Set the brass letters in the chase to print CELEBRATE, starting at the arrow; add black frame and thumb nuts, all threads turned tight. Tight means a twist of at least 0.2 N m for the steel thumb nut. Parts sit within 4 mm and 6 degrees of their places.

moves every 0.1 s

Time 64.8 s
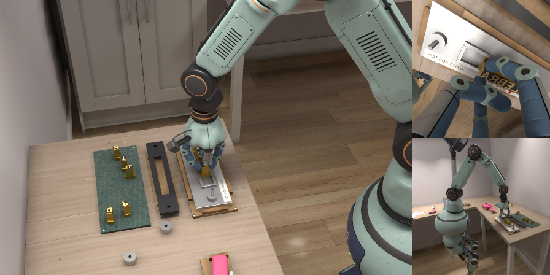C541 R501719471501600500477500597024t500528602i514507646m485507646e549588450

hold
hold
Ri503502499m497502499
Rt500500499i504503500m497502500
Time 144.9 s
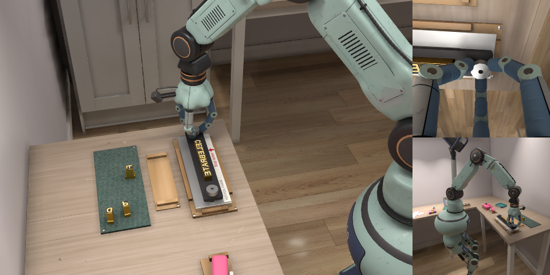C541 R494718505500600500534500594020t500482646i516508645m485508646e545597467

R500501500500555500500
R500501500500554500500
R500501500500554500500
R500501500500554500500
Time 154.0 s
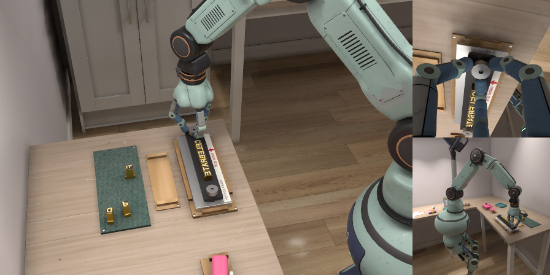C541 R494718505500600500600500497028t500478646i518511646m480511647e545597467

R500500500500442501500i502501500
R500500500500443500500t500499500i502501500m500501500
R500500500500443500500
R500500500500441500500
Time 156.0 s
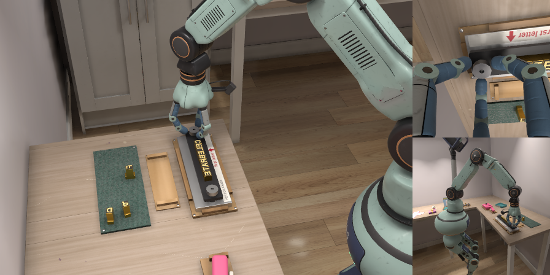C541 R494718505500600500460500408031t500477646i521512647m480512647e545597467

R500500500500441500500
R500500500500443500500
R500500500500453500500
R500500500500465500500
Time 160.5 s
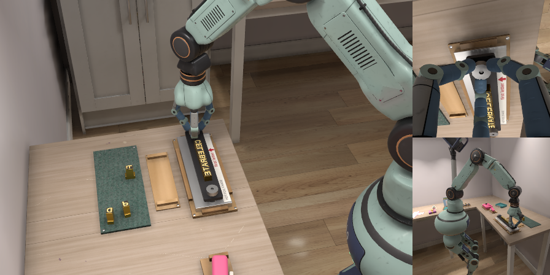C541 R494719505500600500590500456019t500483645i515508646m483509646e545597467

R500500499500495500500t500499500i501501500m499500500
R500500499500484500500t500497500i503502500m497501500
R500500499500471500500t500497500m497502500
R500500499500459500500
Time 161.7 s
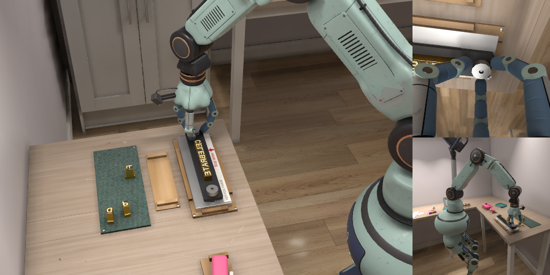C541 R494719504500600500508500600031t500477646i520512646m479511647e545597467

R500500500500446501500
R500500501500446500500
R500500500500447500500t500499500
R500500500500446500500
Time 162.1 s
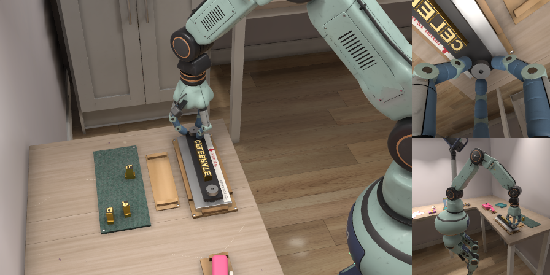C541 R494719504500600500432500574032t500476646i521512647m479512647e545597467

R500500500500445500500
R500500500500446500500
R500500500500446500500
R500500500500446500500
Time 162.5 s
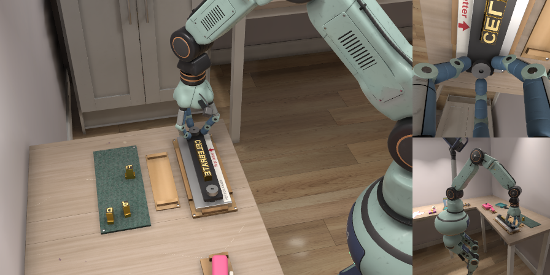C541 R494718504500600500400500500032t500476646i521512647m479512647e545597467

R500500500500446500500
R500500500500446500500
R500500500500446500500
R500500500500447500500
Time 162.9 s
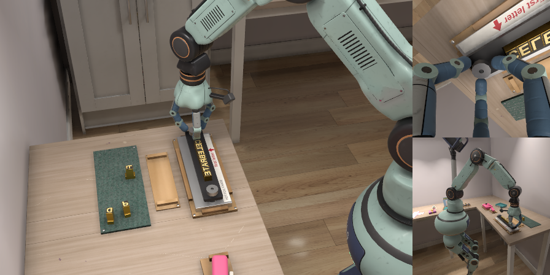C541 R494718504500600500431500427032t500476646i521512647m479512647e545597467

R500500500500446500500
R500500500500445501500
R500500500500446501500
R500500500500446500500
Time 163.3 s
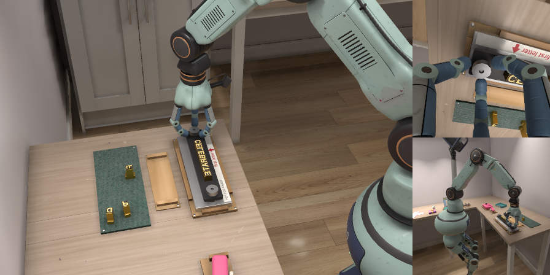C541 R494718504500600500507500400032t500476646i521512647m479512647e545597467

R500500500500447500500
R500500500500455500500
R501500500500466500500
R500500500500480500500
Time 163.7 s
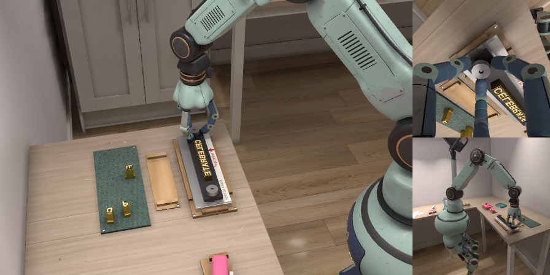C541 R494719504500600500563500422032t500476646i521512647m479512647e545597467

R500500500
hold
hold
Rt500504501i495497500m505498500
R500500500500501500500
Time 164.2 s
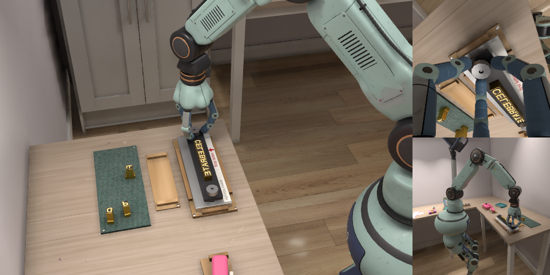C541 R494719504500600500564500424029t500478647i519511647m481511647e545597467

R500500500500503500500t500504500i495497500m505498500
R500500500500506500500t500506500i495497500m502499500
R500500500500517500500t500506500i499499500m500499500
R500500500500530500500t500503499i495497498m505497498
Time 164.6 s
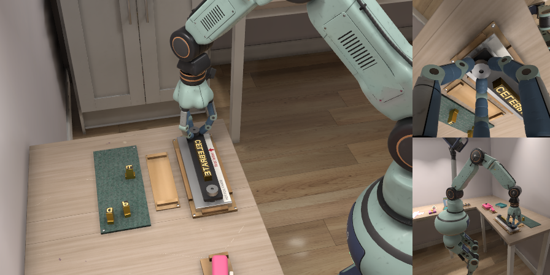C541 R494718504500600500548500412023t500481648i517509648m482511647e545597467

R500501500500543500500t500509495i486493492m513491493
R500501500500553500500t500512493i482490489m518489490
R500500500500557500500t500513493i481491489
R500500500500558499500t500514493i480490488m519490489
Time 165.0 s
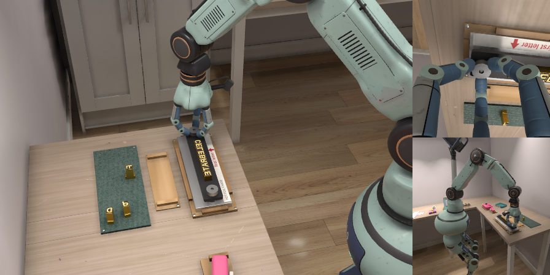C541 R494719504500600500471500404020t500482646i516509647m484509646e545597467

R500500500500558499500t500515492i478489487m521489488
R500499500500558500500t500516492i477488486m521489487
R500499500500559500500
R500500500500558500500
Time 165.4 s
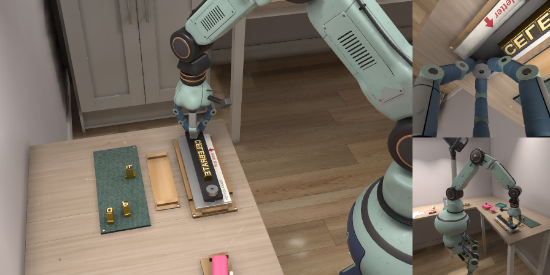C541 R494719505500600500407500463020t500482646i516508647m485509646e545597467

R500499500500557500500
R500499500500557500500
R499500500500558500500
R499499500500559500500
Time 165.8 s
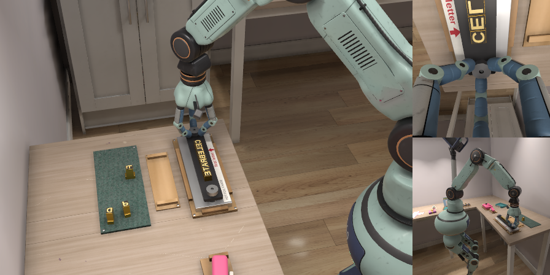C541 R494719505500600500407500537020t500482646i516508647m485509646e545597467

R499499500500559500500
R499500500500557500500
R499499500500558500500
R499499500500558500500i477489486m521490488
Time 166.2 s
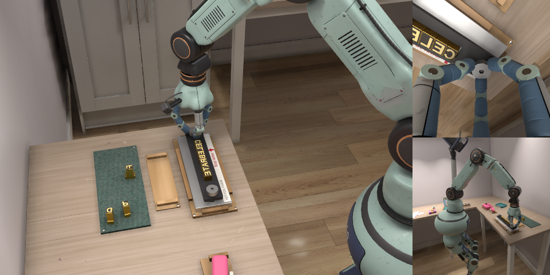C541 R494719504500600500481500598020t500482646i516508647m485509646e545597467

R499499500500558500500
R499499500500558500500
R499499501500558500500
R499499501500559500500
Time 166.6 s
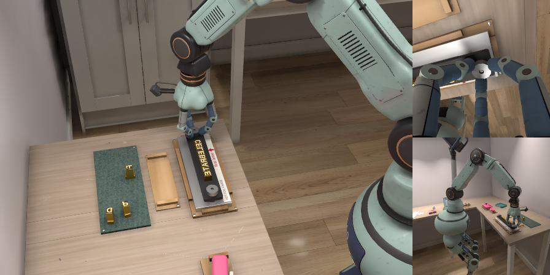C541 R494719504500600500564500577020t500482646i516509647m484509646e545597467

R500500501500559500500
R500500501500558500500
R500499501500558500500
R500499501500555500500
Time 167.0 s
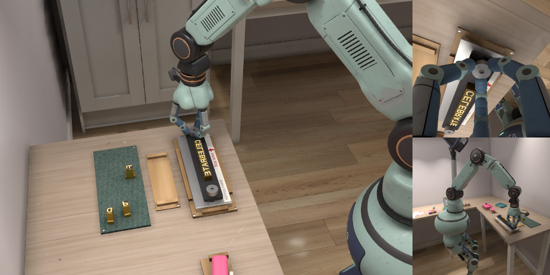C541 R494719504500600500599500510020t500482646i516509647m484509646e545597467

R500499501500547500500m522491488
R500499500500536500500
R500499500500521500500
hold
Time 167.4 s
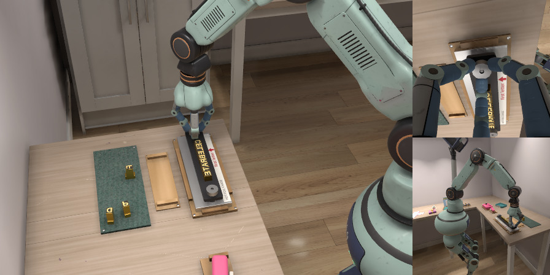C541 R494719504500600500590500457020t500483646i516509647m485510646e545597467

hold
hold
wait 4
R501498501500499500500t500508496i487494494m511495495
R501498501500495500500t500499500i499500500m501500500
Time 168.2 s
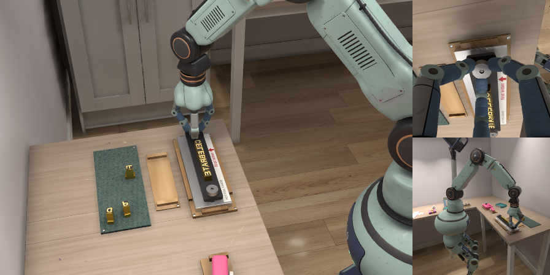C541 R494719504500600500591500458020t500482646i516509647m484510646e545597467

R500499500500484500500t500498500i502501500m498501500
R500499500500472500500t500496500i504502500m497502500
R500500500500459500500m498502499
R500500500500449500500
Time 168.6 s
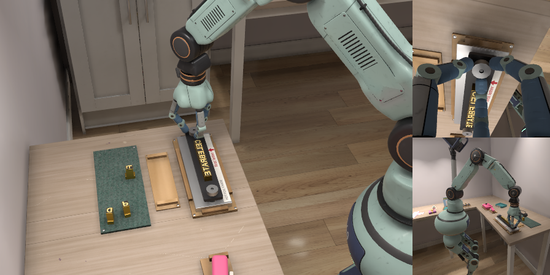C541 R494718504500600500600500497027t500479646i519511647m481511647e545597467

R501500500500445500500i502501500
R501500500500444500500t500499500m499501500
R500500500500443501500t500499500
R500500500500443501500m499500500
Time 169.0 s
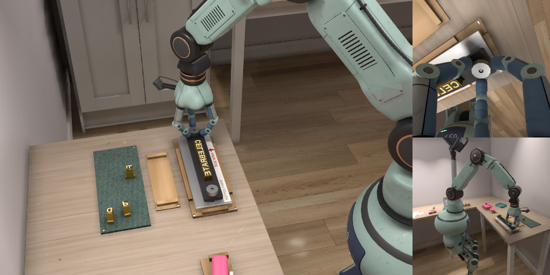C541 R494718504500600500575500566030t500477646i521512647m480512646e545597467

R500500500500444500500t500499500
R500500500500443500500
R500500500500442500500
R500500500500443500500
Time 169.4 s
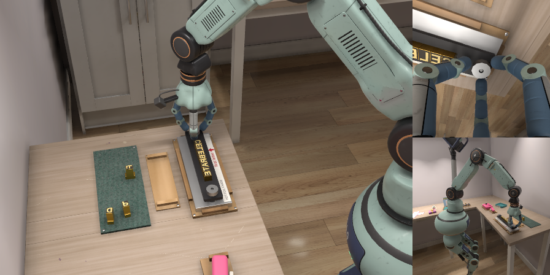C541 R494718504500600500487500599031t500476646i521512647m480512646e545597467

R500500500500444500500
R500500500500444500500
R500500500500444500500
R500500500500444500500
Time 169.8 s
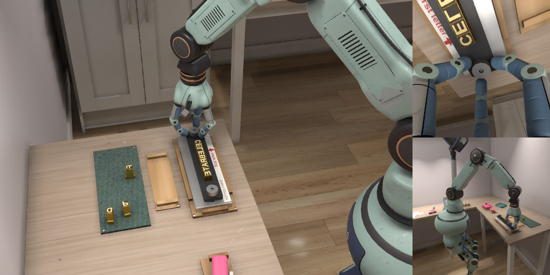C541 R494718504500600500416500555031t500476646i521512647m480512646e545597467

R500500500500444500500
R500500500500443500500
R500500500500443500500
R500500500500443500500
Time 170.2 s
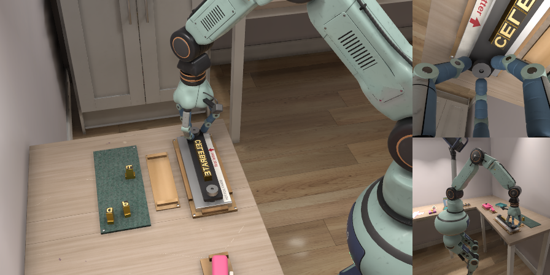C541 R494718504500600500404500472031t500476646i521512647m480512646e545597467

R500500500500443500500
R500500500500443500500
R500501500500444500500
R500501500500443500500
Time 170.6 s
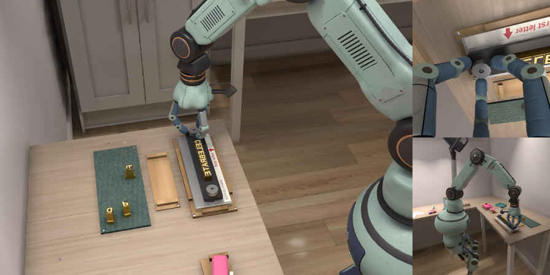C541 R494719504500600500459500409031t500476646i521512647m480512646e545597467

R500500500500443500500
R500500500500444500500
R500500500500453501500
R500500500500465501500
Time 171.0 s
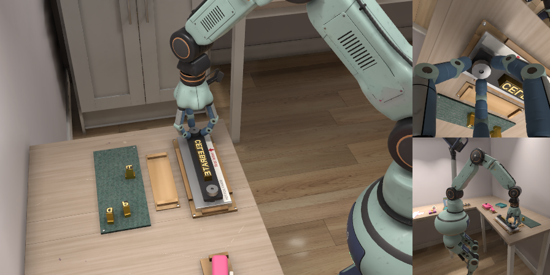C541 R494719504500600500537500407031t500476646i521512647m480512646e545597467

R500499500500481500500
R500500500500494500500
hold
R500500500
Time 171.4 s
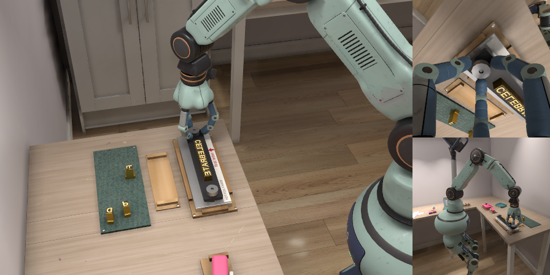C541 R494719504500600500552500415031t500476646i521512647m480512646e545597467

hold
hold
hold
R500501500
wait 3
Rt500504500i495497499m504498500
